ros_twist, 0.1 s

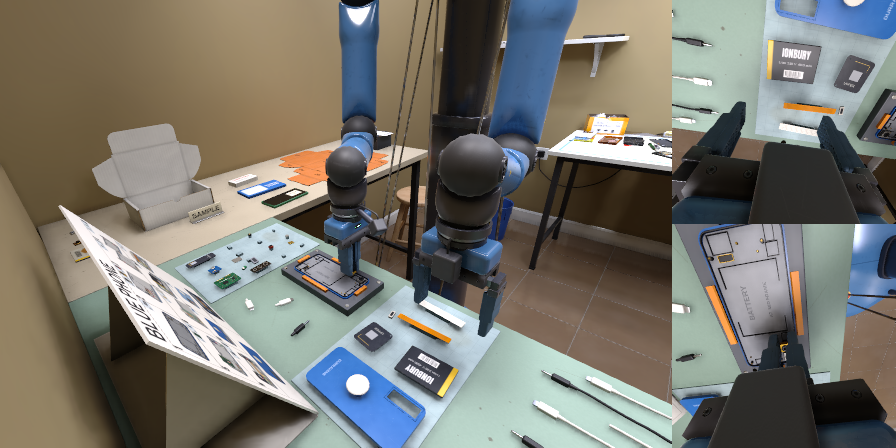R 412 33 846, 0 -1 -100, -100 -3 0, 11. L 451 282 902, 0 0 -100, 0 -100 0, 94. Base. Camera 834 442 1252, -61 -64 -46, -70 71 -6

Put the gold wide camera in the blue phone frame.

right_twist: {linear: {x: -0.007, y: 0.007, z: -0.010}, angular: {x: 0.00, y: 0.00, z: 0.00}}
right_gripper: {position: 0.008}
left_twist: {linear: {x: 0.000, y: 0.000, z: 0.000}, angular: {x: 0.00, y: 0.00, z: 0.00}}
left_gripper: {position: 0.094}
cmd_vel: {linear: {x: 0.000, y: 0.000}, angular: {z: 0.00}}
